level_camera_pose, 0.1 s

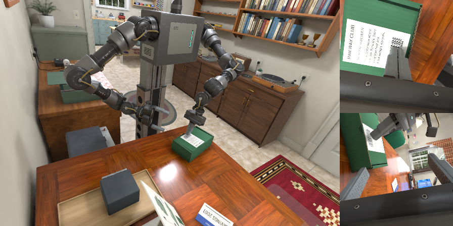R 36 513 752, 95 12 -27, 10 -99 -10, 110. L 178 578 760, -24 94 -25, -73 0 69, 0. Base. Camera 668, 7 52 85, 99 -13 0
R509628438595512473510401490110 L545644440476594475427500569000 B500500500

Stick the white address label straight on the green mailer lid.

R509628438596512473510401490110 L549638442476594475428500569025
